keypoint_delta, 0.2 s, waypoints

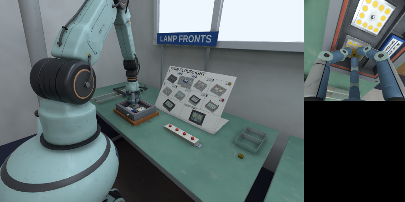R -120 394 843, 0 100 2, -82 1 -57, 12, tips 0 -14 147, 12 7 147, -12 7 146. Base. Camera 450, 0 41 91, 100 1 0

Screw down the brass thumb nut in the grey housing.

R500500500493500485506499515t500516492i480488487m518488488 B500500500
